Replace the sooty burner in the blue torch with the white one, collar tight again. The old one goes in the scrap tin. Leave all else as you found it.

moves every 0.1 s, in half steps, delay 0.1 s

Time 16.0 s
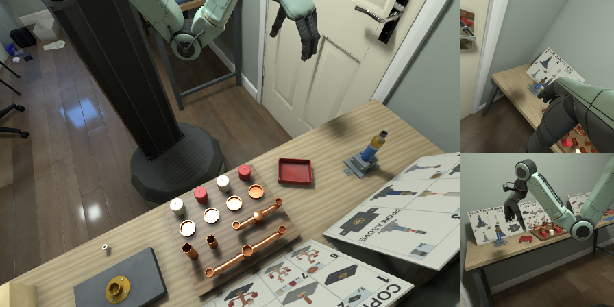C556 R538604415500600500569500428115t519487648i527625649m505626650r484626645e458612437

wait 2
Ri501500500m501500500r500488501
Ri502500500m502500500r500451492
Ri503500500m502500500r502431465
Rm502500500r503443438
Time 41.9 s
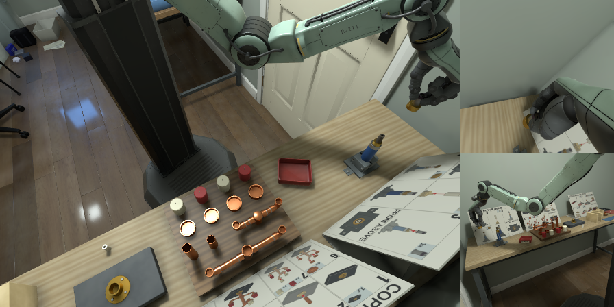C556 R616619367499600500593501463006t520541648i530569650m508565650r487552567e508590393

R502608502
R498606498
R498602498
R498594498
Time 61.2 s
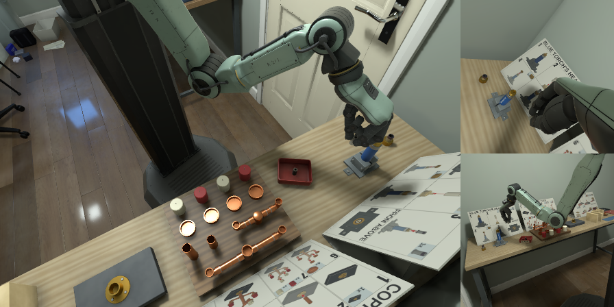C556 R571624343496599489584497446001t519547649i532566650m508569650r487551567e478613392

R594500531501472494500
R570512525501478494500
R545526516500486496500
R523528508500492498500
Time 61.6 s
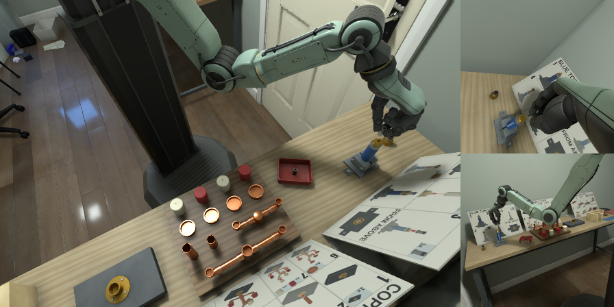C556 R589625349499599489592496462001t519547649i532566650m508569650r487551567e488607391

R508520503
R500510500
R500504500
R500502500500500498500
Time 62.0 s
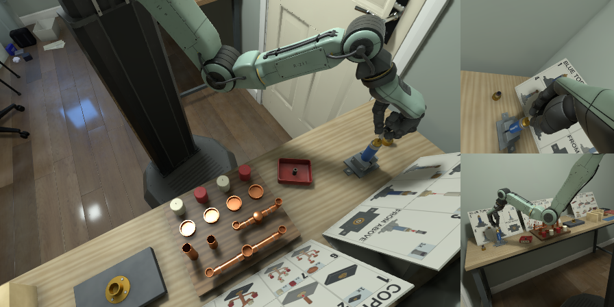C556 R591629350500599489593496464001t519547649i532566650m508569650r487551567e488607391

hold
hold
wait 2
R496500500
R494500501
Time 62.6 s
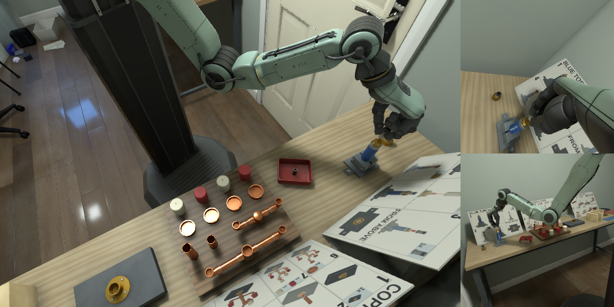C556 R591629350501599489593495464001t519547649i532566650m508569650r487551567e487608391

R496500500
R500502498
hold
R502502498
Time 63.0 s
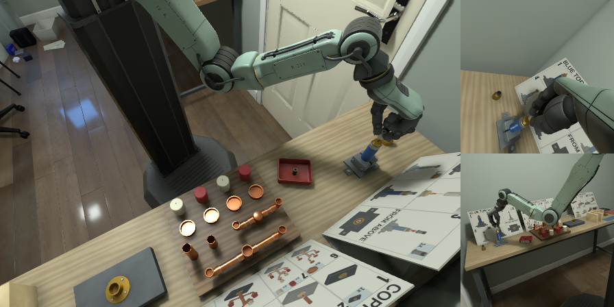C556 R590629350501599489593495464001t519547649i532566650m508569650r487551567e487608391

R500504498
R500504498
R500504500
hold
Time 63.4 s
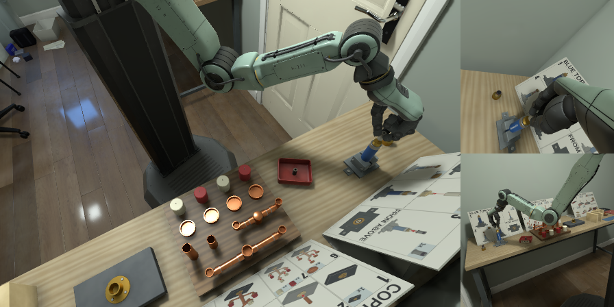C556 R591630349501599489593495464001t519547649i532566650m508569650r487551567e487608391

R500502500
hold
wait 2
R500506500
R500512502
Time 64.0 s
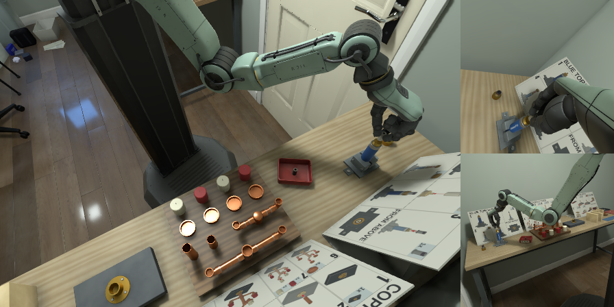C556 R591630349501599489593495464001t519547649i532566650m508569650r487551567e486608391

R500512502
R500506500
hold
R498500500
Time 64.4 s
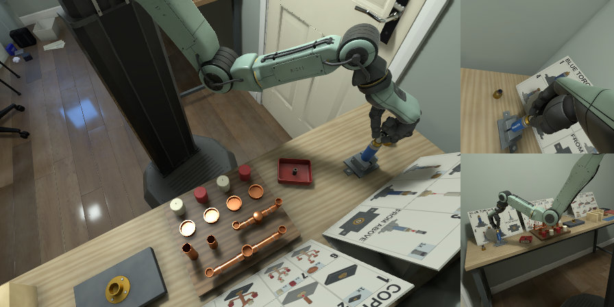C556 R591633349501599489593495464001t519548649i532566650m508569650r487551567e486608391

hold
hold
Rt501497500i500502500m501502500
Rt502498499
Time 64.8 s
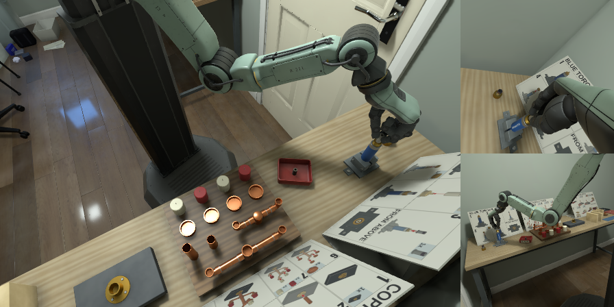C556 R590633349501599489593495464000t519548649i532566650m508569650r487551567e486609391

Rt502498499i500502500m501502499
Rt502498499i500502500m501502499
Rt499494501i500502500m500502500
R500500500t498492501i500502500m500503500
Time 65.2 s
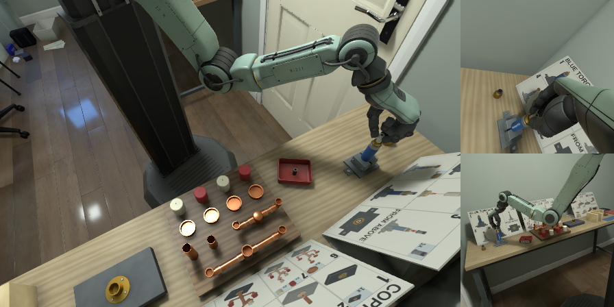C556 R590633349501599489593495464006t522545648i532569650m509571649r487551567e486609391

Rt497492501
Ri499501500m499503500
Rt499497500m499503500
Ri499500500m499503500
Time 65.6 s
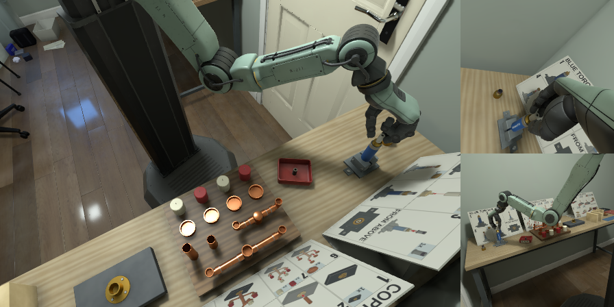C556 R590633349501599489593495464017t519536649i532571650m509575649r487551567e486609391

Ri499500500m499503500
Rm499504501
Rt501501500i500505500m500499501r500497512
R500490500t501498500i501508500m501501501
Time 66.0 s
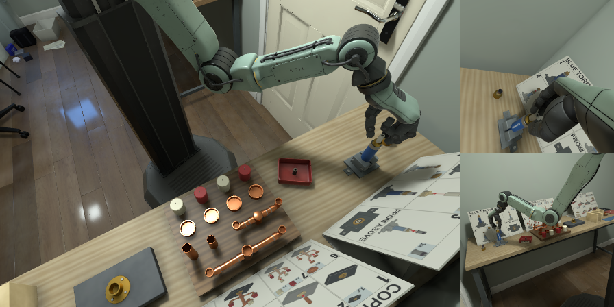C556 R590633349501599489593495464021t519535649i530571650m508579649r487551567e486609391

R502478500t501494500i501511500m501504500
R510466505i500508500
R519464514502500500500r500500501
R541486530506500501500
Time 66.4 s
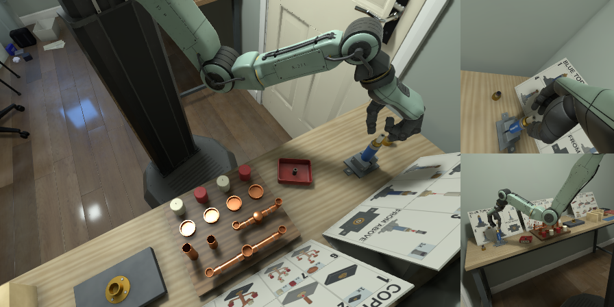C556 R591628350501599489593495464033t520530649i531582650m509582650r487548579e488607391

R564514544508500501500
R574534551508500501500
R576544551510500501500
R566558544508500501500
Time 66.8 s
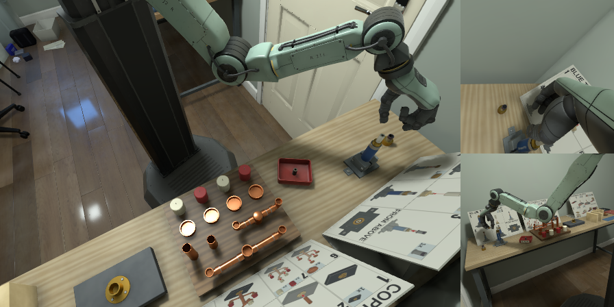C556 R604630359500600494593498464035t520529649i531584650m509583650r487548580e496601393

R553572537506500499500
R534576525
R519572514502500496500
R507556507
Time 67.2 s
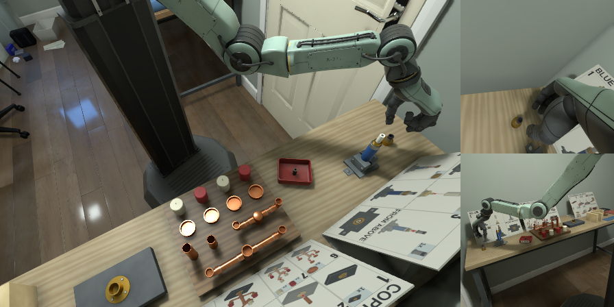C556 R616644367499600499593501464035t520529649i531584650m509583650r487548580e503596395

R502538502
R498520500
R498508500
hold
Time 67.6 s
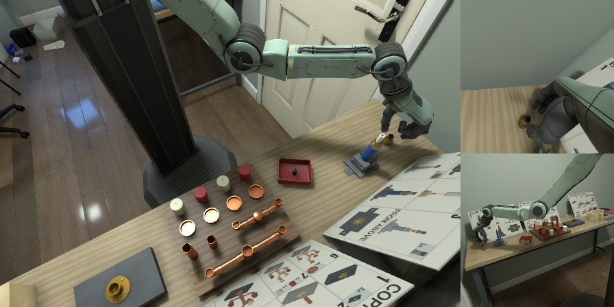C556 R617653368500600500593500464035t520529649i531584650m509583650r487548580e503596395

hold
hold
R504510502t500505500i500496500m500496500
R506520505t500507500i500494500m500495500
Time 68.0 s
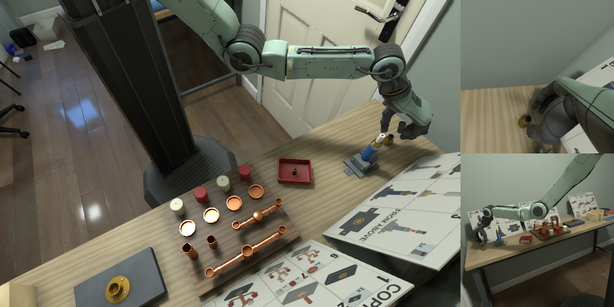C556 R617654368500600500593500464035t520529649i531584650m509583650r487548580e503596395

R506530505t500507500i500494500m500495500
R504534504t500506500i500494500m500495500
R502530502t500505500i500494500m500495500
R500520500t500505500i500494500m500494500
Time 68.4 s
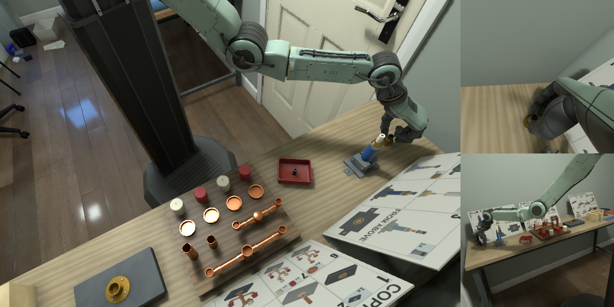C556 R618661369500600500593500464019t520538649i531575650m509576650r487548580e504595395

R500508500t499505500i500494500m500494500
R498502500t499506500i500494500m500494500
Rt500501499i500494499m500499499
Rt500505499i500498499m499497499
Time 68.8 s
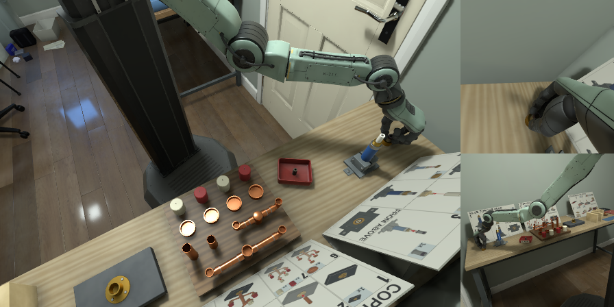C556 R618662369500600500593500464009t519541650i531569651m509571651r487548580e505594395

R500502500t501510497i499497499m499495498r500500498
Rt501513496i499497498r500500496
Ri499496499m500495498
Rt501510497i499495498r500500496
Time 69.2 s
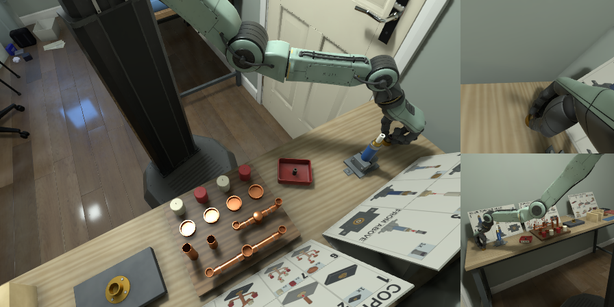C556 R618663369500600500593500464007t520543649i531568650m508570650r487548577e505595395

Rt500509497r500500497
Rr500500497
R500498500r500501497
R500488500
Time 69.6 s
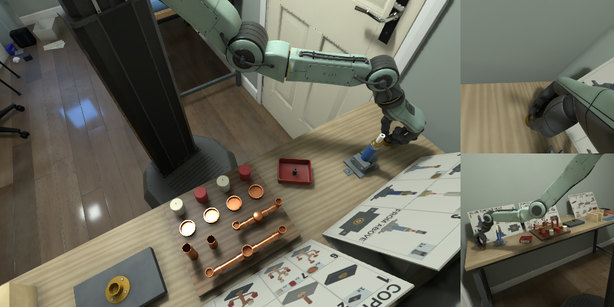C556 R618663369500600500593500464007t520543649i531568650m508570650r487548573e505595395

R500474500r500501497
R500456500
R500440500r500501497
R500420500
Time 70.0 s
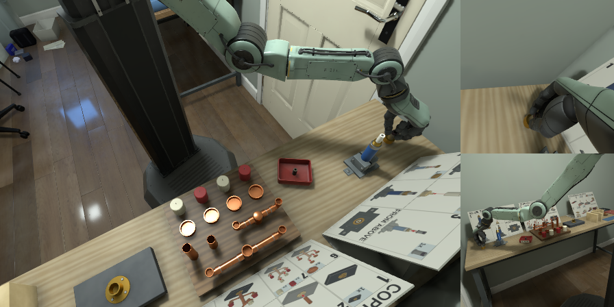C556 R618655369500600500593499464007t520543649i531568650m508570650r487550569e504595395

R500406500
R496396496t500511496m500494497r500501499
R491396491502500502500t500513496i499494498m500493497
R474404480
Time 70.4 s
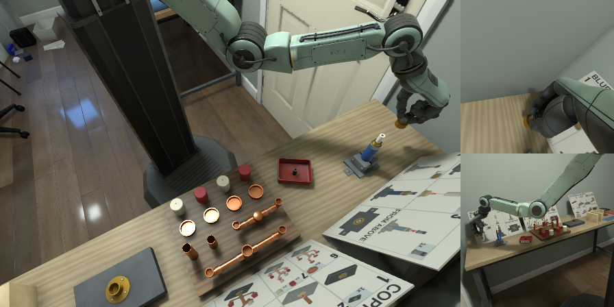C556 R617634368501600500593499464007t520543648i531568650m508570650r487551567e505595395

R455416466
R436440452i498494498
R425462441
R423480441
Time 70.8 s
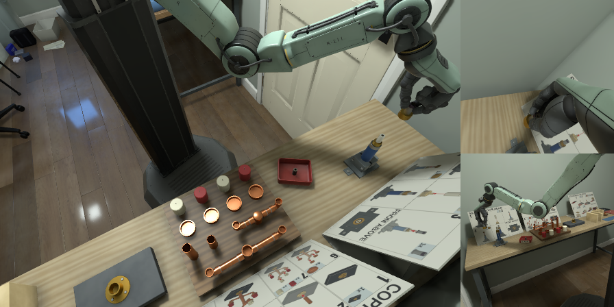C556 R606618360501600500593499464006t520543649i531568650m508570650r487551567e502596391

R429488445
R448506459
R468524475
R485526489
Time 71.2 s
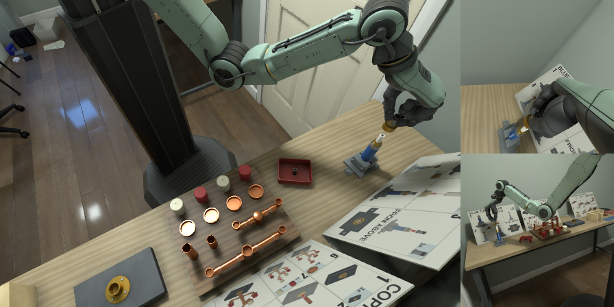C556 R593618350500600500593500464006t520543649i531568650m508570650r487551567e494601386

R496520498
hold
R500502500
hold
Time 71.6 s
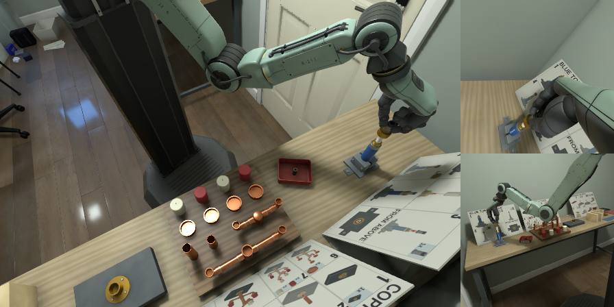C556 R591621349500600500593500464006t520543649i531568650m508570650r487551567e492603386

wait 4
R498504502496500496500
R496510504495500493500t499513496
R495512506496500496500
R498508502
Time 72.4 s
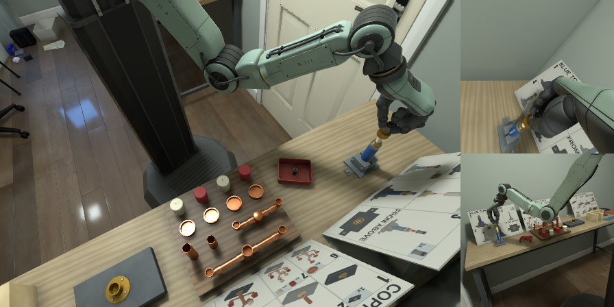C556 R591622349502600498593497464006t520543649i531568650m508570650r487551567e490605387

R500506500
R500506498
R500504498
R500502498
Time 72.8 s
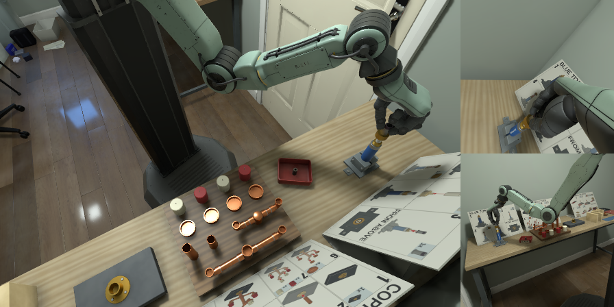C556 R591624349503600498593496464006t519543649i531568650m508570650r487551567e489606388

R500502500
R500502500
R500504500
R500504500
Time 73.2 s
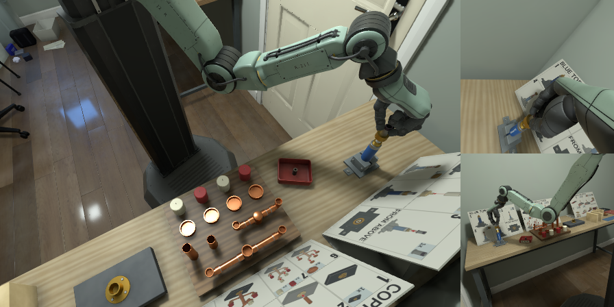C556 R591625349503600498593496464006t519543649i531568650m508570650r487551567e489606388

hold
hold
hold
R500516500
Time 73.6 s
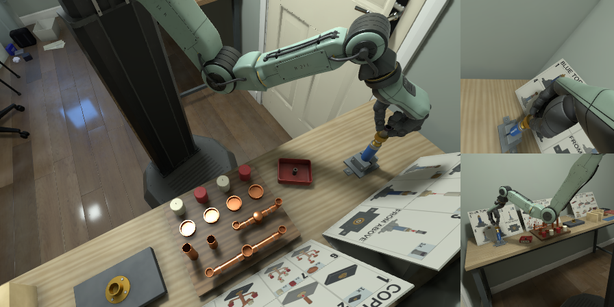C556 R591625349503600498593496464006t519543649i531568650m508570650r487551567e488606388

R500530500
R498530500m499492496
R500518500
R500508500
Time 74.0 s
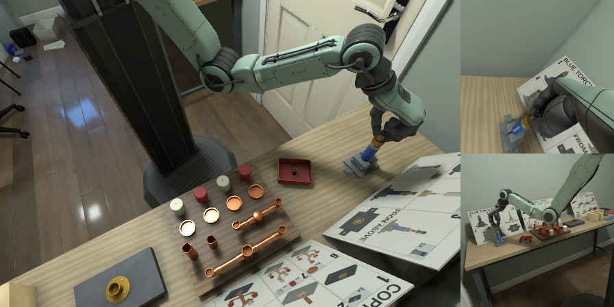C556 R591631349503600498593497464006t519543649i531568650m508570650r487551567e487607389

hold
hold
R500502500t500506498i499497499m500496498
R500500500500498500500t500501500i500499500m500499500
Rt500499500i500501500m500501500
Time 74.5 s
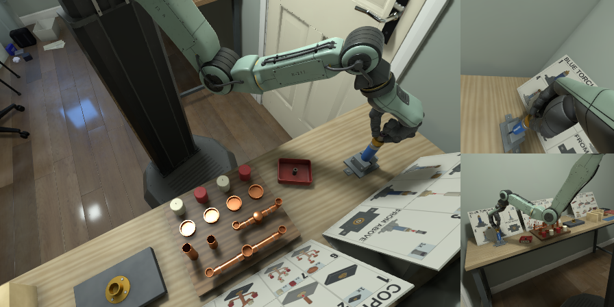C556 R591632349503600498593496464007t519543649i531568650m508570650r487551567e487607389

R498500500500502500500
Rt500500499i500501500m500501500
Rt500499500i500501500m500501500
Rt500495500i500506500m500505500r500500501
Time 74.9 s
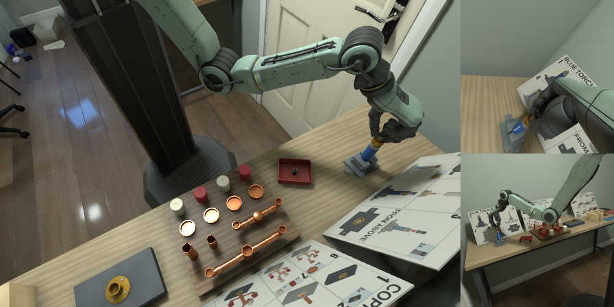C556 R591631349503600498593496463010t520541649i531569650m508572650r487551567e486607389

R500502500t500492500i500511499m500509499r500498506
R500508500502500502500t500490500i500513500m500511500
R502516498504500502500t500489500i500511500m500510500r500499507
R502522496504500502500r500499506
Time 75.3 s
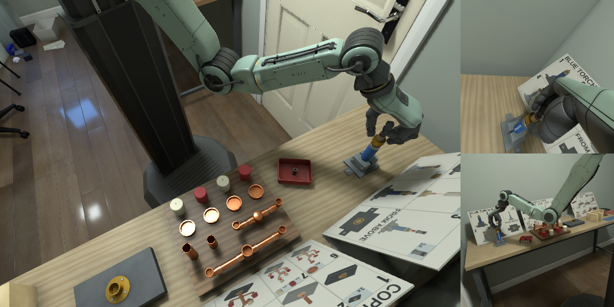C556 R591633349502600499593498463031t519532649i531582650m508583650r487549573e487607389

R502524500502500504500t500496500m500502500r500499505
R500514518r500499503
R495502530r500500502
R475500508500500500500
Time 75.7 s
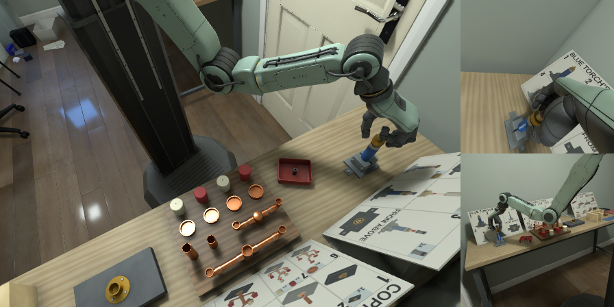C556 R591637351500600500593500463041t519526649i531586650m508586650r487548579e487607389

R460502474
R468502451m500494499
R489504443m500491498
R522502454i498490499m500497499
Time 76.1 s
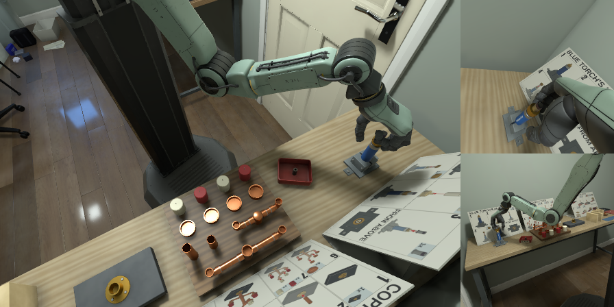C556 R587637346500600500593500464045t519526649i532593650m508587650r487548580e483609388

R554498477i499494500
R557498513i500499500m500501500
R542500542i500501500
R519500552
